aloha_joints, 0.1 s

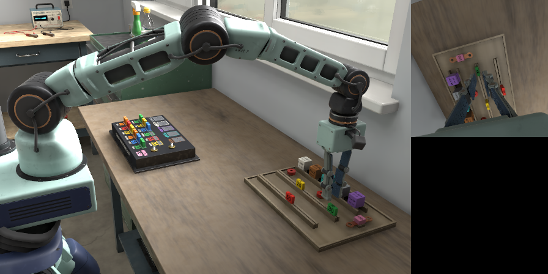R joints 26 62 17 54 -18 66 -100, 656 -207 89, -2 -1 -100, -100 0 2, 21. Torso joints 370. Base. Camera -14 -897 645, 38 83 -41, 91 -42 0
[0.447, 1.086, 0.303, 0.946, -0.309, 1.159, -1.739, 0.15, 0.370, 0.000, 0.000, 0.000]

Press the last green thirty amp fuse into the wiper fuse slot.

[0.447, 1.105, 0.298, 0.933, -0.314, 1.145, -1.741, 0.15, 0.370, 0.000, 0.000, 0.000]
